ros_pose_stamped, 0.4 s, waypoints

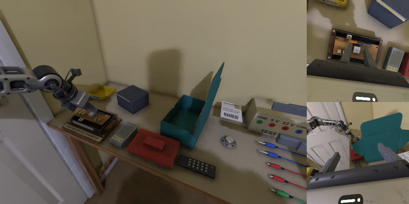R 445 -113 229, 8 99 -9, 100 -8 -2, 110. L 414 471 78, 48 1 -88, 3 -100 0, 33. Base. Head 26 36. Camera 119 38 445, 73 36 -59, 44 -90 0
right_pose: {position: {x: 0.4445, y: -0.1130, z: 0.2285}, orientation: {x: -0.548, y: -0.494, z: -0.492, w: 0.462}}
right_gripper: {position: 0.1100}
left_pose: {position: {x: 0.4142, y: 0.4706, z: 0.0782}, orientation: {x: -0.969, y: -0.016, z: -0.246, w: 0.004}}
left_gripper: {position: 0.0329}
base: {forward: 0.0000, left: 0.0000, turn_left: 0.000}
head: {pan: 0.455, tilt: 0.629}

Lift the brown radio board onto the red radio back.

right_pose: {position: {x: 0.4445, y: -0.1131, z: 0.2285}, orientation: {x: -0.548, y: -0.494, z: -0.492, w: 0.462}}
left_pose: {position: {x: 0.4140, y: 0.4709, z: 0.0573}, orientation: {x: -0.970, y: -0.017, z: -0.242, w: 0.002}}
base: {forward: -0.0002, left: 0.0000, turn_left: 0.000}
